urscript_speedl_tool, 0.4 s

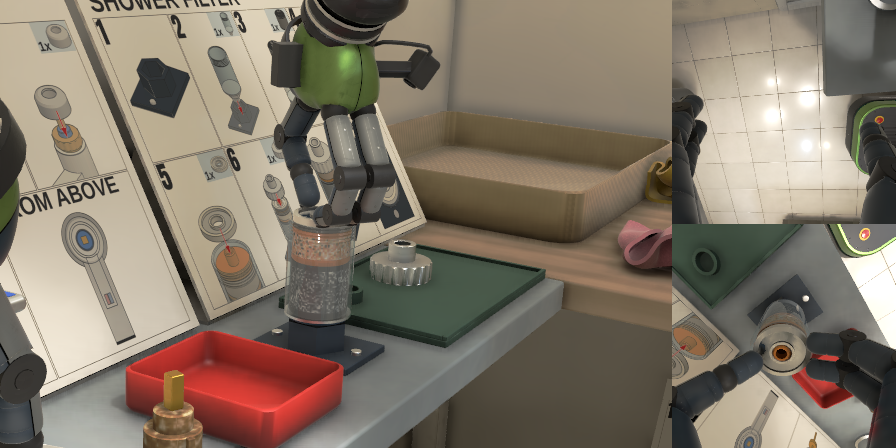R 1 210 825, -1 100 3, 47 3 -88, 32, tips 0 -25 129, 12 25 131, -12 24 131. L -159 203 348, -17 99 -1, 65 12 75, 126, tips 0 75 145, 12 -74 147, -12 -74 147. Base. Camera 1179, 1 25 97, 100 -5 0

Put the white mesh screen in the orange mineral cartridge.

speedl(in_tool([0.000, 0.000, 0.000, 0.00, 0.00, 0.00]), a=5) # right
rq_move(177) # right
set_thumb([0.000, -0.030, 0.010]) # right
set_index([0.000, 0.026, 0.005]) # right
set_middle([0.000, 0.025, 0.005]) # right
speedl(in_tool([0.000, 0.000, 0.000, 0.00, 0.00, 0.00]), a=5) # left
rq_move(0) # left
set_thumb([0.000, 0.000, 0.000]) # left
set_index([0.000, 0.000, 0.000]) # left
set_middle([0.000, 0.000, 0.000]) # left
set_base([0.000, 0.000, 0.000])
